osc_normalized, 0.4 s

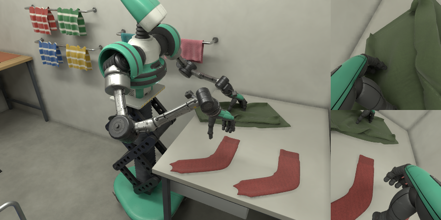R 486 -192 377, 0 -1 -100, 41 91 0, 69, tips 15 4 124, 21 89 125, 4 89 125, -13 89 122, -27 90 109. L 459 296 213, 1 1 -100, -68 -73 -1, 96, tips 14 11 123, 21 -96 126, 4 -105 125, -13 -104 122, -28 -102 104. Base. Camera 705 -1031 976, -42 76 -50, 89 46 -4

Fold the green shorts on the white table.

[0.000, 0.000, 0.000, 0.000, 0.000, 0.000, -0.44, 0.000, 0.000, 0.000, 0.000, 0.000, 0.000, 0.000, 0.000, 0.000, 0.000, 0.000, 0.000, 0.000, 0.000, 0.000, 0.012, -0.002, 0.002, -0.001, 0.003, 0.159, -0.96, 0.006, -0.001, -0.002, 0.003, 0.008, 0.004, -0.001, 0.006, 0.001, 0.000, 0.000, 0.000, 0.000, 0.000, 0.000, 0.000, 0.000, 0.000]
